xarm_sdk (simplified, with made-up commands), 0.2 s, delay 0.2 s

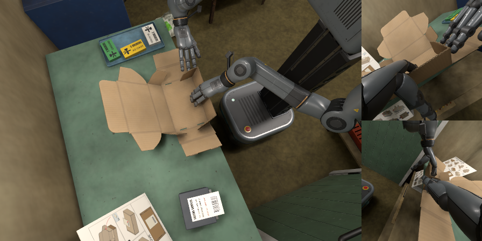R 472 -231 824, 4 14 -99, 19 97 15, 25, tips 58 103 74, 33 141 99, 6 149 107, -22 144 98. L 468 -24 815, 6 -7 -100, -100 0 -6, 96, tips 17 13 122, 29 -106 123, 6 -111 124, -18 -107 121. Base. Camera 698 296 1657, -10 -28 -96, -93 36 -1
right.set_servo_cartesian([472.2, -230.9, 824.4, 171.6, 0.4, 168.7])
right.set_gripper_position(223)
right.move_thumb(57.8, 103.3, 73.7)
right.move_index(33.1, 140.9, 98.8)
right.move_middle(5.6, 148.9, 106.5)
right.move_ring(-21.8, 143.8, 97.6)
left.set_servo_cartesian([468.5, -24.3, 814.8, -176.6, -4.0, -90.1])
left.set_gripper_position(850)
left.move_thumb(16.7, 12.8, 121.9)
left.move_index(29.1, -106.1, 123.4)
left.move_middle(5.6, -110.5, 124.2)
left.move_ring(-18.0, -106.6, 121.2)
base.move(0.0, 0.0, 0.0)

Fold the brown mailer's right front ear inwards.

right.set_servo_cartesian([483.4, -208.2, 829.4, 175.7, 0.0, 175.4])
right.set_gripper_position(237)
right.move_thumb(57.6, 103.4, 73.7)
right.move_index(32.9, 142.1, 96.6)
right.move_middle(5.6, 155.0, 97.3)
right.move_ring(-21.7, 144.3, 97.0)
left.set_servo_cartesian([466.8, -24.7, 803.1, -179.7, -4.5, -90.6])
left.set_gripper_position(812)
left.move_thumb(16.8, 12.4, 122.2)
left.move_index(28.9, -105.9, 123.5)
left.move_middle(5.6, -100.9, 126.4)
left.move_ring(-18.0, -106.0, 121.2)
